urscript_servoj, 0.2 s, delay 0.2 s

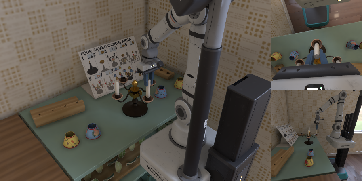R joints 8 -4 137 1 47 -5, 366 -41 243, 0 1 -100, 5 100 1, 20. Torso joints 478. Base. Camera -419 694 928, 64 -53 -56, -64 -77 -1
servoj([0.1370, -0.0689, 2.3850, 0.0095, 0.8215, -0.0945])
rq_move(210)
set_torso([0.478])
set_base([0.000, 0.000, 0.0000])

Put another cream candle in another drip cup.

servoj([0.1368, -0.0505, 2.3993, 0.0097, 0.7879, -0.0947])
rq_move(219)
set_base([0.000, 0.000, 0.0001])
